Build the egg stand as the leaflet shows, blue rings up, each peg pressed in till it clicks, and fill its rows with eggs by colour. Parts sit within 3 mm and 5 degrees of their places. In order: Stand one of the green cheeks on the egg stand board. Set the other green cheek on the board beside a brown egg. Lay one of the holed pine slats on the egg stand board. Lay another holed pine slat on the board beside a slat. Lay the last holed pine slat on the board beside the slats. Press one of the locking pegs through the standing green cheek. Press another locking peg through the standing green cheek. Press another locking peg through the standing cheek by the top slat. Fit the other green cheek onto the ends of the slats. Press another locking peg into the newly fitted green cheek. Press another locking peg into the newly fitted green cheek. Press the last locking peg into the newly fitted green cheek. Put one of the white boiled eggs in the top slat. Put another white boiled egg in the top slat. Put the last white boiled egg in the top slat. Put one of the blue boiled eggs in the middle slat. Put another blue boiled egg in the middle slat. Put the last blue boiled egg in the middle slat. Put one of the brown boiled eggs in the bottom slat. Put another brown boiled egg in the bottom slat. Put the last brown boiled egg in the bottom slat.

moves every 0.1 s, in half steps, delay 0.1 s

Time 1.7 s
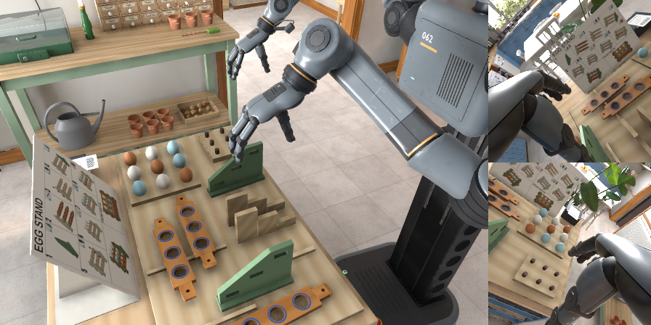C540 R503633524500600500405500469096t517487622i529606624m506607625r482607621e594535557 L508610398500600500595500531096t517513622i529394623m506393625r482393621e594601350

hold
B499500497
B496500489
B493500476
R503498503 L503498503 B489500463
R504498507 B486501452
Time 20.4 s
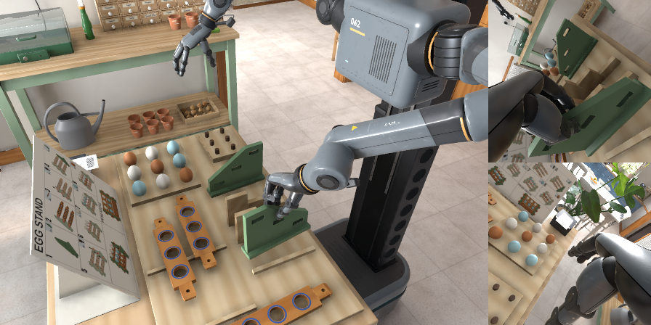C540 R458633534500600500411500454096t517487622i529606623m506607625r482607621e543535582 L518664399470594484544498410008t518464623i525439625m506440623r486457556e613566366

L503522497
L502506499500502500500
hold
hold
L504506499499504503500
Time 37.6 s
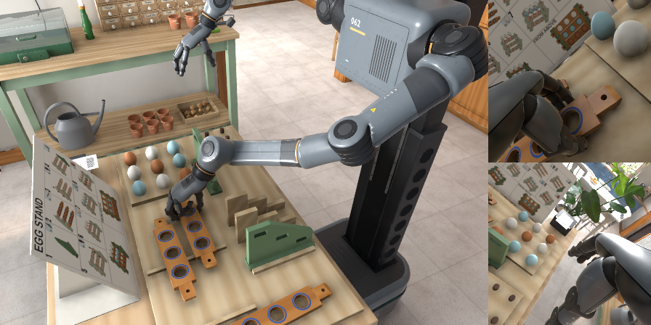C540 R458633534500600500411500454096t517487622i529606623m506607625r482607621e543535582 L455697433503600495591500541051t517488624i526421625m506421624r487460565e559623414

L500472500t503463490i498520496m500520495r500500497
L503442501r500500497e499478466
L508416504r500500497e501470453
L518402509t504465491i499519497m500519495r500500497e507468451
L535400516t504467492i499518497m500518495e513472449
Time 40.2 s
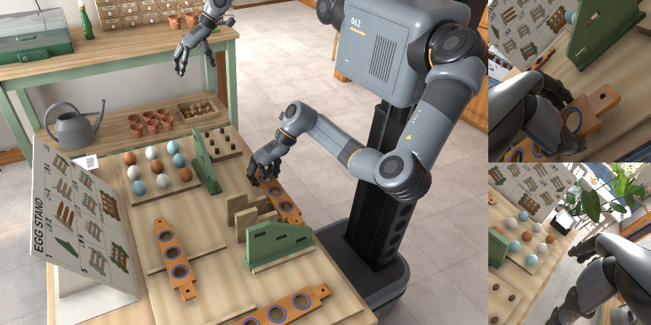C540 R458633534500600500411500454096t517487622i529606623m506607625r482607621e543535582 L513688458503600493592500540050t517488624i526421624m506421625r486457557e582630393

L494510487503500501500t503470494
L494508489503500501500
L497506492
hold
hold
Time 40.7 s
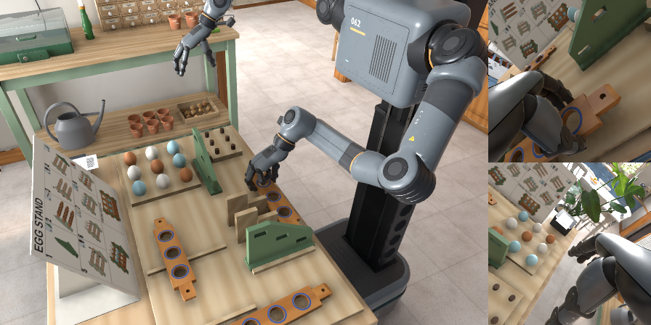C540 R458633534500600500411500454096t517487622i529606623m506607625r482607621e543535582 L512690455502600496591500541050t517488624i526421625m506421625r486457557e583630391

hold
hold
L501500497501500502500
L504500494
L505500490
L505498490
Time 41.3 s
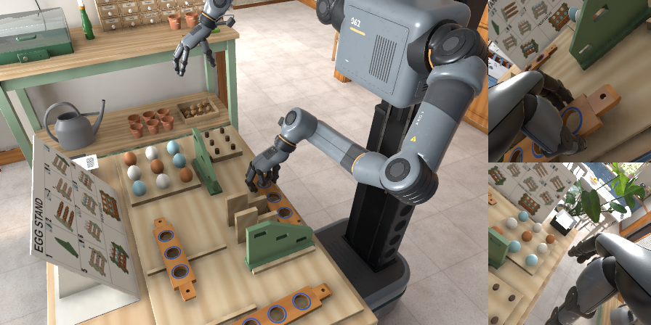C540 R458633534500600500411500454096t517487622i529606623m506607625r482607621e543535582 L512690454501600496591501541050t517488624i526421625m506421625r486457557e584630391

L505500490
hold
L501500497
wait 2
L505500490497500499500
L509500478e509488484
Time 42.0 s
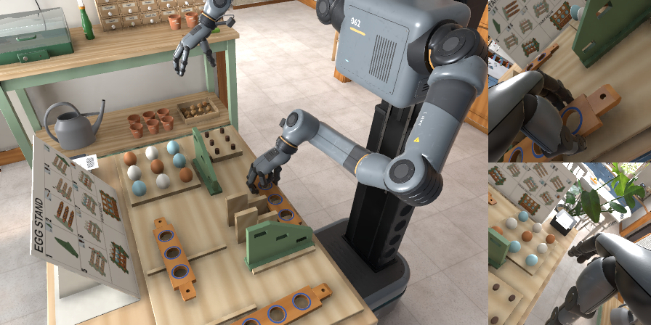C540 R458633534500600500411500454096t517487622i529606623m506607625r482607621e543535582 L513690452501600496591501541050t517488624i526421625m506421625r486457557e586630389

L514502472e516486478
L514502472
L513502475
L510500480
hold
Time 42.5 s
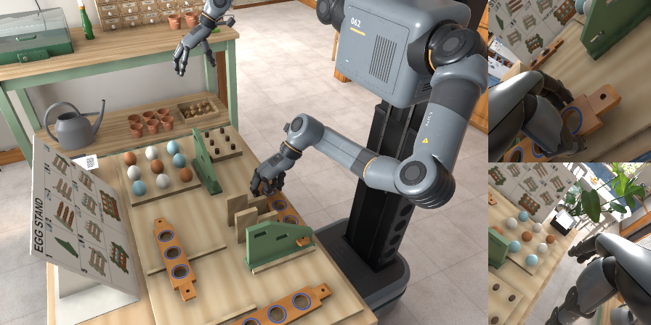C540 R458633534500600500411500454096t517487622i529606623m506607625r482607621e543535582 L516690446502600495591500541050t517488624i526421625m506421625r486457557e590627385

hold
L499500498
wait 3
Lt501485498i500507499m500508498
Lt500501500i500501500m500501500
Li500499500m500499500
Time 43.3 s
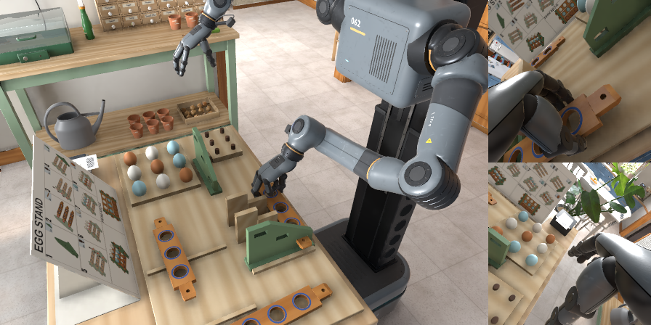C540 R458633534500600500411500454096t517487622i529606623m506607625r482607621e543535582 L516691444502600495591500541051t517488624i526421625m506421625r486457557e591626384

Lt500501500i500498500m500498500
Lt500501500i500498500m500498500
Lt500502500i500497500m500497500
Lt500507500i501492500m500493500r500501504
Lt500505500i501494500r500502506
Lt500502500r500502507
Lr500501505
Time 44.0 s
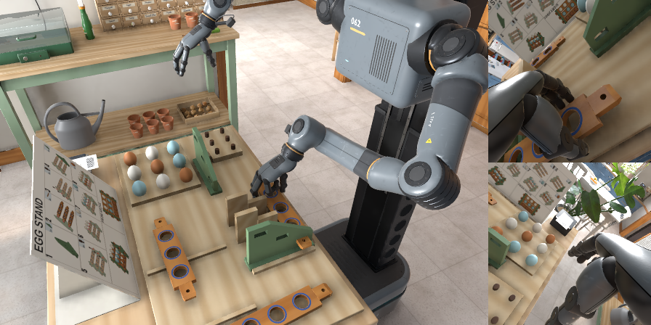C540 R458633534500600500411500454096t517487622i529606623m506607625r482607621e543535582 L516691444502600495591500541066t516496624i527413625m506413625r487458560e591627384

Lr500501504
hold
Lr500500503
L500502500
hold
L499488498i500499500m500499500
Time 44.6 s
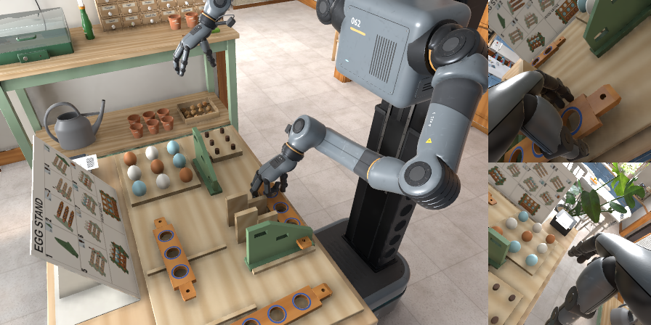C540 R458633534500600500411500454096t517487622i529606623m506607625r482607621e543535582 L516690445502600495591501541067t516495624i527412625m506412625r487460567e591627384

L499466498
L501442489500506500500i500499500
L505424471500516500500r500500499e516446459
L509416451500526500500e537422439
L512418435502534499500
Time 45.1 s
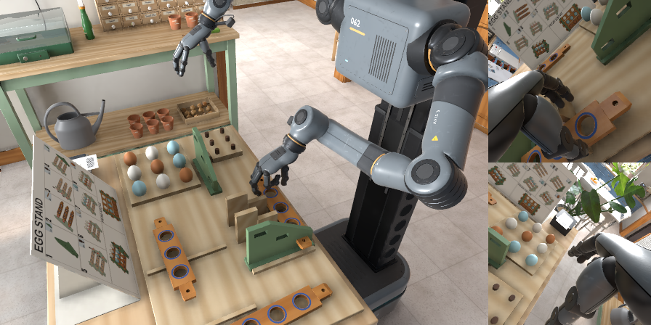C540 R458633534500600500411500454096t517487622i529606623m506607625r482607621e543535582 L517679442501600495593501536067t516495624i527412625m506411625r487460568e593621379

L513424426502538499500
L513430424502540499500
L513440426502540499500
L513452426502540499500
L511466427502538499500
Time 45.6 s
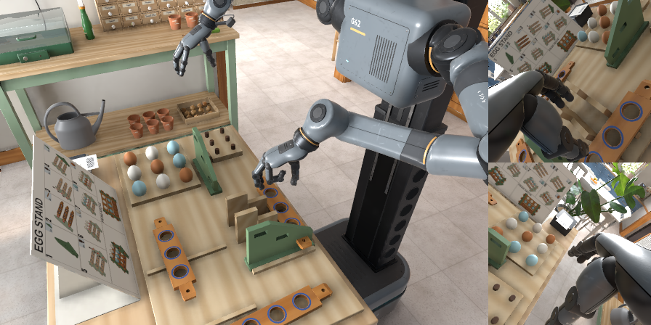C540 R458633534500600500411500454096t517487622i529606623m506607625r482607621e543535582 L520660422500600496600500503067t516495624i527412625m506411625r487460567e612595365

L513478424502538499500
L512488422502538499500
L510496423502538499500
L510502423502538499500
L512506422499538498500
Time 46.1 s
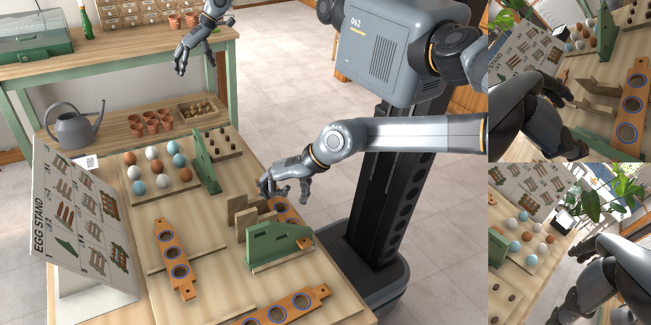C540 R458633534500600500411500454096t517487622i529606623m506607625r482607621e543535582 L523655402500600497594499467067t516495624i527412625m506411625r487460567e626577365

L513514424499538498500
L511524427501540497500
L511536427501540497500e473516494
L511548427502540499500e468526494
L511560427502540499500
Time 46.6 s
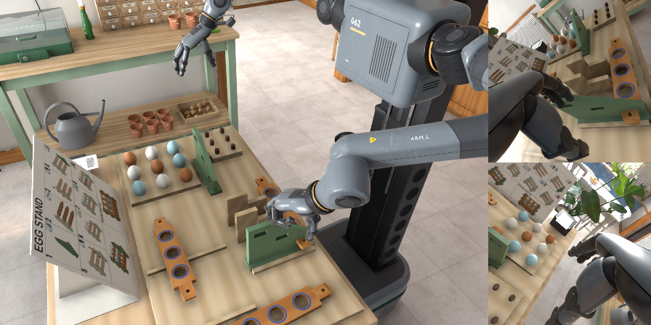C540 R458633534500600500411500454096t517487622i529606623m506607625r482607621e543535582 L526660382500600498577499436067t516495624i527412625m506411625r487460567e624575365

L512568429501538497500
L510568435499534498500
L508562442499530498500
L507554458499522498500
L504546475498512501500
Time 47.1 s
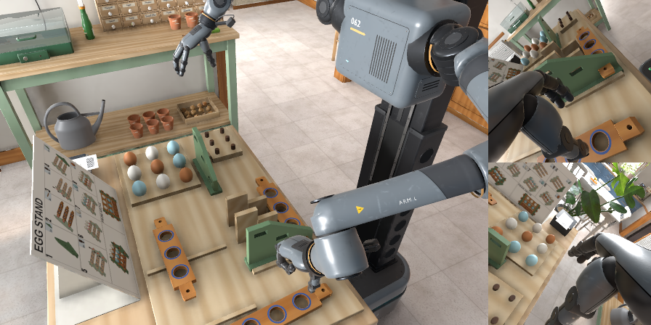C540 R458633534500600500411500454096t517487622i529606623m506607625r482607621e543535582 L529677364501600500552500414067t516495624i527412625m506411625r487460567e612588365

L503534489498506501500
hold
hold
hold
hold
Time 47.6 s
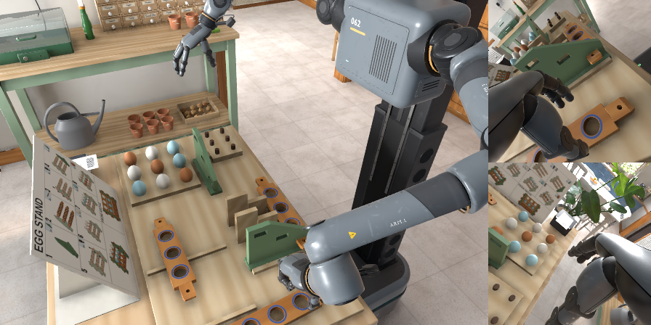C540 R458633534500600500411500454096t517487622i529606623m506607625r482607621e543535582 L529684361501600500546500411067t516495624i527412625m506411625r487460567e609594365

L505520503
L508542506e492514503
L510554505497500499500
L507550502
L505542503
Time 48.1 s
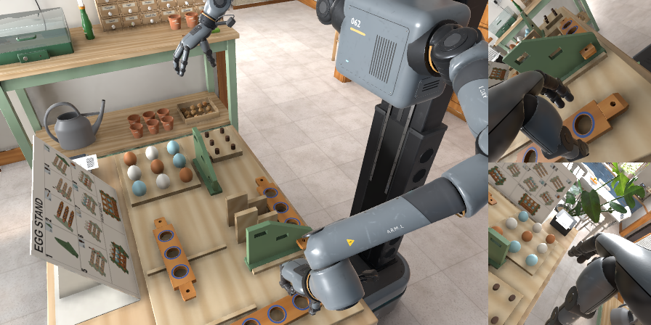C540 R458633534500600500411500454096t517487622i529606623m506607625r482607621e543535582 L530690361501600500546499411067t516495624i527412625m506411625r487460567e607596366

L503530501
L501516502
hold
L500502500
Lm500499500
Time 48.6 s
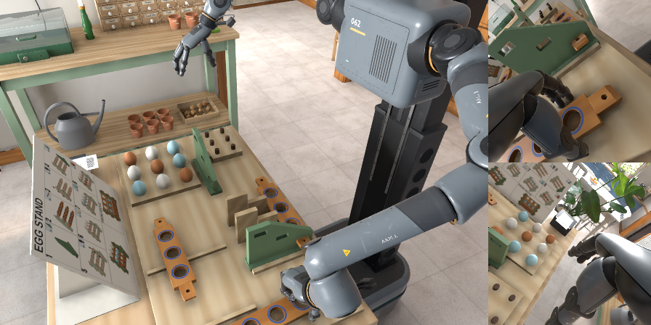C540 R458633534500600500411500454096t517487622i529606623m506607625r482607621e543535582 L531698362501600499546499411067t516495624i527412625m506411624r487460567e606600367

Lt500497500i500503500m500503500
Lt500492500i499508500m500509500
Lt500488500i499512500m500512500
Lt500489500i499512500m500512500
Lt501495500i500502500m500501500
Lt502480497i500507499m500507498r500500497
Lt503466492i499513498m500513496
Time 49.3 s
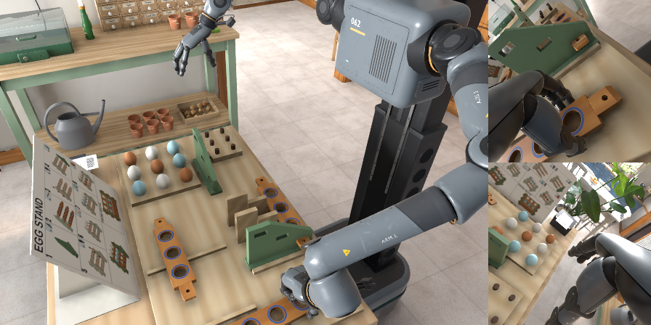C540 R458633534500600500411500454096t517487622i529606623m506607625r482607621e543535582 L531698362501600499546499411053t516488624i527419625m506419625r487460567e606600367

Lt503465491i499516497m500516495r500500497
L500498500t503464490i498521497m500520495r500500497
L500474500r500500497
L499446504500498500500r500500497
L503422520500492500500r500500497e536442488
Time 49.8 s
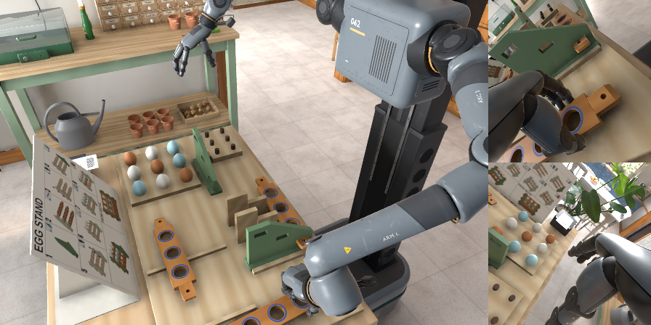C540 R458633534500600500411500454096t517487622i529606623m506607625r482607621e543535582 L531696362502600499546498411050t516485624i527419625m506419625r487460562e607599367

L510412541500486500500t504465491i499518497m500519495
L514416561498478501500t504467492m500518495r500499497
L515426577499472503500t504468492i499517497m500517495
L518430585501470502500t504470493i499516498m500517496
L516432585501470502500m500516496r500499499
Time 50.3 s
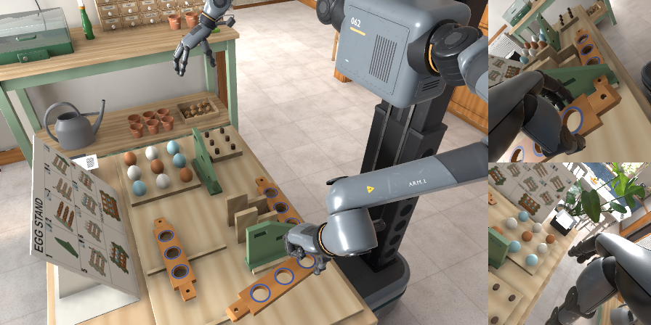C540 R458633534500600500411500454096t517487622i529606623m506607625r482607621e543535582 L534674376501600498562498422050t516486624i527420625m506419625r487459557e621582365

L512436587500468500500t503471494i499515498
L505442589500466500500r500499499
L494454589501464502500
L482466586501464502500
L471480584500464500500
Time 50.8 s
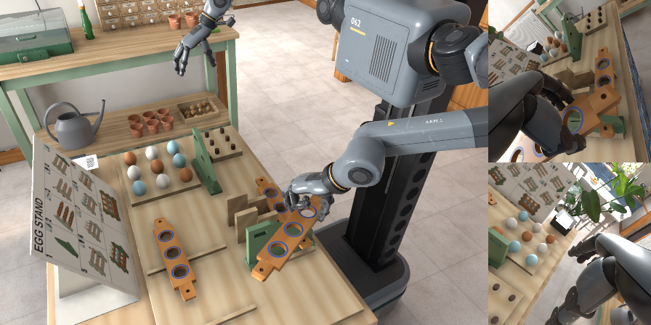C540 R458633534500600500411500454096t517487622i529606623m506607625r482607621e543535582 L536659396501600496581497442050t516486624i527420625m506420625r486457556e632571367

L463492578500464500500t503469493i499516498
L457496573501462502500e449548486
L455498574499462503500
L455498572499462503500
L455500572499462503500
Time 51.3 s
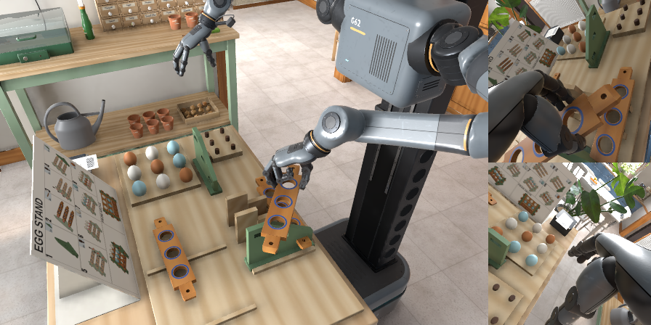C540 R458633534500600500411500454096t517487622i529606623m506607625r482607621e543535582 L525656420502600496597497476050t516486624i527420625m506420625r486457556e621582365

L455500572498462501500
L453500573498462501500e392564524
L453498573496462501500e386556536
L455500574496462501500e388550548
L455506574498462501500e390546562
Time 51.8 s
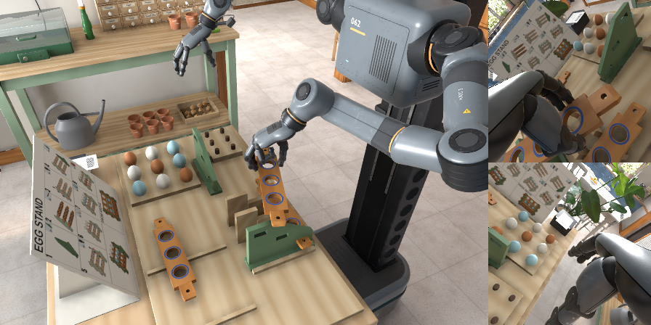C540 R458633534500600500411500454096t517487622i529606623m506607625r482607621e543535582 L513656439503600495599498511050t516486624i527420625m506420625r486457556e595600369

L456516570498464501500
L459540560498470501500
L465562546498476501500
L473572520500484500500
L482568497500492500500e494522519
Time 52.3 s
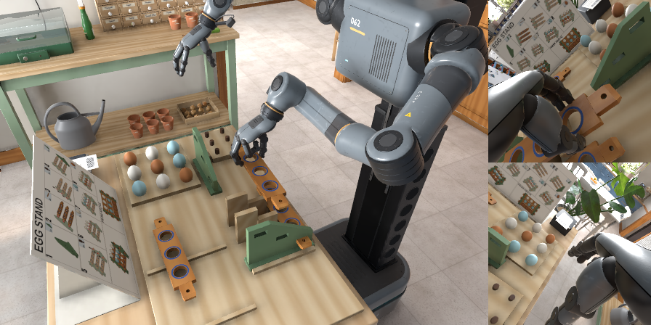C540 R458633534500600500411500454096t517487622i529606623m506607625r482607621e543535582 L502666455504600494592499539050t516486624i527420625m506420625r486457556e572612387

L488556483
L492538482
L497520486
hold
L500500500
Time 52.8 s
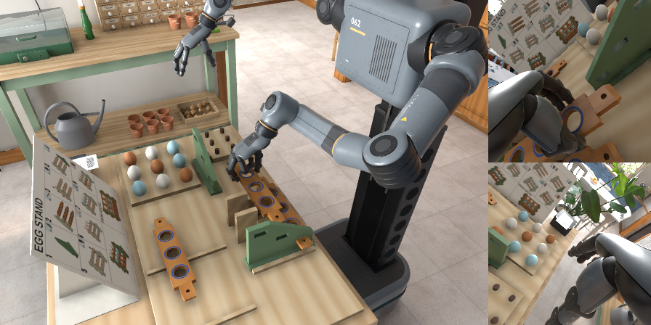C540 R458633534500600500411500454096t517487622i529606623m506607625r482607621e543535582 L499677451504600494591499541050t516486624i527420625m506420625r486457556e572616389

hold
L500500500
L500504494501500502500
L498510488503500503500
L497512486503500503500
